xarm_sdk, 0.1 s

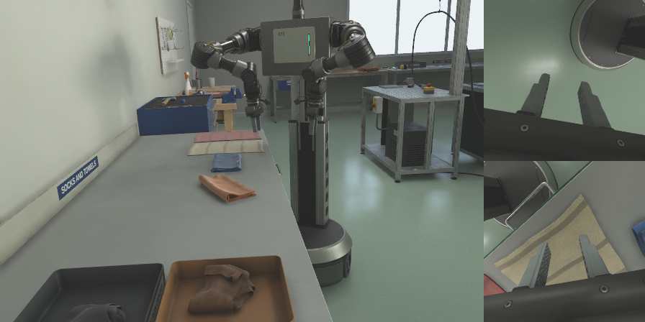R 316 -137 927, 0 9 -100, 100 1 0, 40. L 315 145 928, 0 -9 -100, -100 -1 0, 40. Base. Camera 2117 657 1321, -86 -43 -27, -43 90 -5
right.set_servo_cartesian([316.4, -137.3, 927.4, 179.9, -5.0, 90.4])
right.set_gripper_position(310)
left.set_servo_cartesian([315.0, 144.7, 927.7, 179.9, -5.3, -89.2])
left.set_gripper_position(308)
base.move(0.0, 0.0, 0.0)

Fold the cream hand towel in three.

right.set_servo_cartesian([315.9, -137.5, 927.6, 179.8, -5.0, 90.4])
left.set_servo_cartesian([314.4, 144.4, 927.9, 180.0, -5.3, -89.2])
base.move(0.0, 0.0, -7.2)
